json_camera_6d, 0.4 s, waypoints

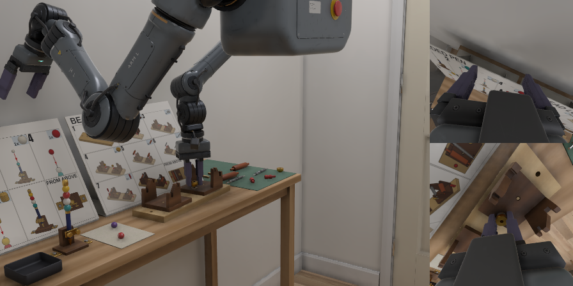R -62 114 1526, 3 98 20, 96 -8 28, 23. L -503 -129 1301, -49 82 30, 38 -11 92, 94. Base. Camera 464, -2 -98 -20
{"right": {"position": [-0.062, 0.114, 1.526], "rotation": [-0.294, -0.183, 0.938, 0.955, -0.082, 0.284], "gripper": 0.023}, "left": {"position": [-0.503, -0.129, 1.301], "rotation": [-0.785, -0.561, 0.262, 0.383, -0.108, 0.917], "gripper": 0.094}, "base": [0.000, 0.000, 0.000]}

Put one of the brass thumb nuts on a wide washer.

{"right": {"position": [-0.062, 0.115, 1.526], "rotation": [-0.011, -0.199, 0.980, 1.000, -0.026, 0.005], "gripper": 0.000}, "left": {"position": [-0.503, -0.129, 1.301], "rotation": [-0.785, -0.561, 0.262, 0.383, -0.108, 0.917], "gripper": 0.094}, "base": [0.000, 0.000, 0.000]}
